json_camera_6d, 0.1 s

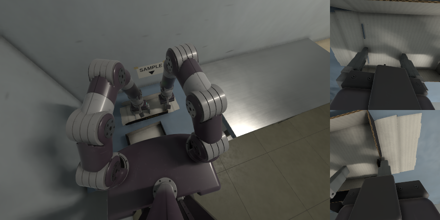R 9 -33 858, 0 47 88, 95 -27 15, 0. L -164 17 845, 0 46 89, 99 -15 8, 94. Base. Camera 771, 0 -46 -89
{"right": {"position": [0.009, -0.033, 0.858], "rotation": [-0.312, -0.839, 0.445, 0.950, -0.274, 0.150], "gripper": 0.000}, "left": {"position": [-0.164, 0.017, 0.845], "rotation": [-0.167, -0.874, 0.456, 0.986, -0.148, 0.079], "gripper": 0.094}, "base": [0.000, 0.000, 0.000]}

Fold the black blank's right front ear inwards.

{"right": {"position": [0.042, -0.048, 0.866], "rotation": [-0.312, -0.842, 0.440, 0.950, -0.279, 0.140], "gripper": 0.000}, "left": {"position": [-0.166, 0.023, 0.854], "rotation": [-0.162, -0.873, 0.460, 0.987, -0.135, 0.092], "gripper": 0.094}, "base": [0.000, 0.000, 0.000]}
